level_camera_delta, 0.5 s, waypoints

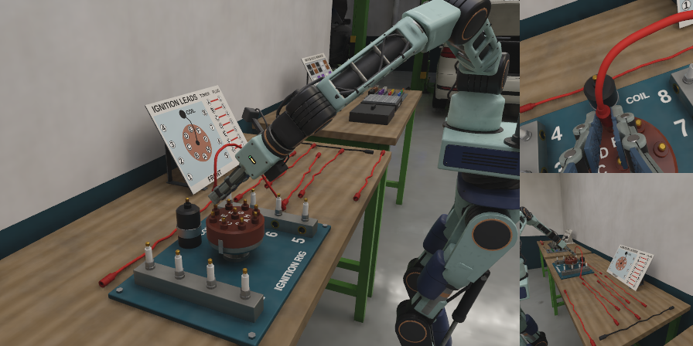R -83 350 796, -61 71 35, 50 0 86, 14. Base. Camera 1328, 0 36 93, 100 0 0

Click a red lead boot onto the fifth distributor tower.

R501524501500500500486 B500500500
